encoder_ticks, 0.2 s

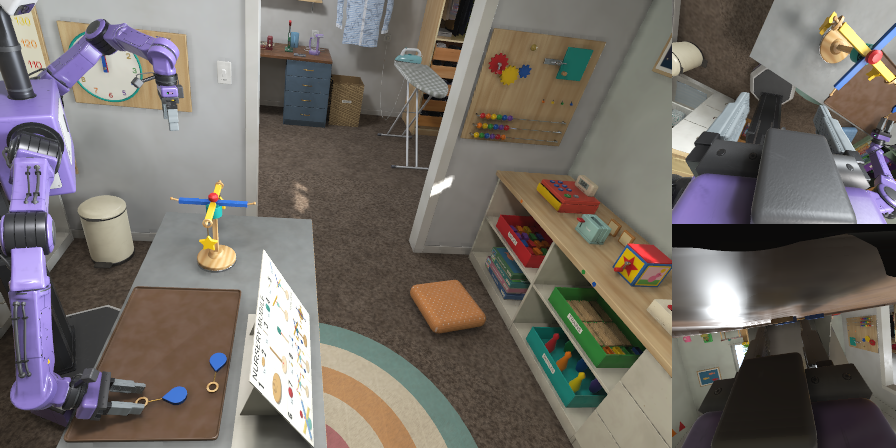R joints 153 93 -72 59 110 -81 54, 178 -746 32, 86 -15 -48, 17 99 0, 46. L joints 131 7 76 81 97 109 -146, 418 -51 453, 0 0 -100, 0 -100 0, 94. Torso joints 817. Base. Camera 230 -1433 992, 45 70 -56, 88 -47 12
3793,3109,1224,2723,3303,1132,2660,46,3538,2125,2908,2970,3151,3288,383,94,817,0,0,2048

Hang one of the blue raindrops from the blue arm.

3796,3113,1226,2721,3302,1139,2658,46,3538,2125,2908,2970,3151,3288,383,94,817,0,0,2048
